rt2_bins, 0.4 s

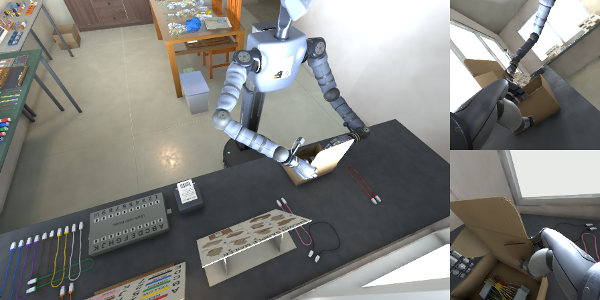R 608 -64 156, -14 75 -64, 98 18 0, 6, tips 14 35 124, 21 56 125, 4 55 124, -12 53 122, -28 55 110. L 509 166 68, 3 -68 -73, 0 73 -68, 42, tips 15 -20 125, 21 -76 126, 4 -78 126, -12 -75 122, -28 -77 109. Base. Camera 928 -694 1012, -55 25 -80, 39 92 2

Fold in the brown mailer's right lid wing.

0 128 122 128 128 128 128 189 129 117 129 128 139 128 128 139 129 128 139 128 128 140 128 128 128 128 128 128 128 186 128 128 128 128 130 128 129 130 127 128 128 128 128 128 128 128 128 128
